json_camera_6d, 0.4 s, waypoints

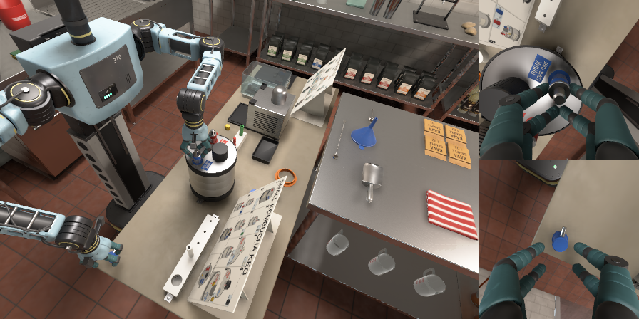R -436 323 786, -7 62 78, 100 -1 9, 42, tips 19 -29 131, 19 29 131, -19 29 131, -19 -29 131. L -153 -31 866, -7 63 78, -100 0 -9, 22, tips 18 19 131, 19 -19 131, -19 -6 126, -19 7 127. Base. Camera 1682, 7 -63 -78
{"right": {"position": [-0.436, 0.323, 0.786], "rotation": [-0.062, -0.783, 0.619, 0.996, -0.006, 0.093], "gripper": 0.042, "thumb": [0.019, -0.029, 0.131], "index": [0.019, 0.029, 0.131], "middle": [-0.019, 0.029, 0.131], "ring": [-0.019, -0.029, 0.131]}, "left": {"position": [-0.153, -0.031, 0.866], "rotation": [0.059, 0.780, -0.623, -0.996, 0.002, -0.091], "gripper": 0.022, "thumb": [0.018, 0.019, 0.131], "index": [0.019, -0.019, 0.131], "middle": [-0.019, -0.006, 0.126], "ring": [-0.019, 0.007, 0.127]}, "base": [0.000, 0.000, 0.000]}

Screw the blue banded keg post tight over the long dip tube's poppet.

{"right": {"position": [-0.436, 0.323, 0.786], "rotation": [-0.062, -0.783, 0.619, 0.996, -0.005, 0.093], "gripper": 0.042, "thumb": [0.019, -0.029, 0.131], "index": [0.019, 0.029, 0.131], "middle": [-0.019, 0.028, 0.131], "ring": [-0.019, -0.029, 0.131]}, "left": {"position": [-0.136, -0.023, 0.862], "rotation": [-0.844, 0.380, -0.380, -0.532, -0.685, 0.498], "gripper": 0.007, "thumb": [0.018, 0.005, 0.126], "index": [0.019, 0.003, 0.122], "middle": [-0.019, 0.000, 0.123], "ring": [-0.019, 0.000, 0.124]}, "base": [0.000, 0.000, 0.000]}
